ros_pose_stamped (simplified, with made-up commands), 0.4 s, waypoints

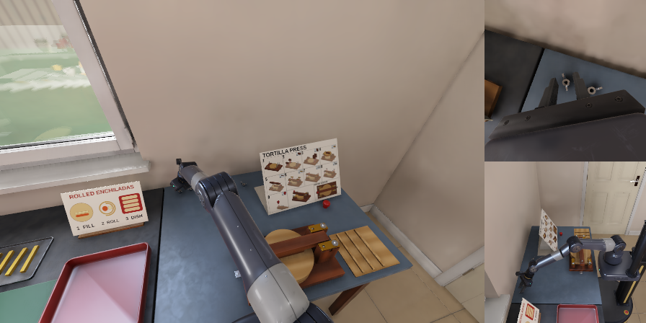R 796 274 846, 47 33 -82, 58 -82 0, 32. Base. Camera 26 133 1566, 76 -20 -61, -25 -97 0
pose: {position: {x: 0.7955, y: 0.2739, z: 0.8464}, orientation: {x: -0.909, y: -0.289, z: -0.285, w: 0.090}}
gripper: {position: 0.0316}
base: {forward: 0.0000, left: 0.0000, turn_left: 0.000}

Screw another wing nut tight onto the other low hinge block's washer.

pose: {position: {x: 0.7928, y: 0.2766, z: 0.8184}, orientation: {x: -0.909, y: -0.289, z: -0.287, w: 0.089}}
base: {forward: 0.0001, left: 0.0000, turn_left: 0.000}
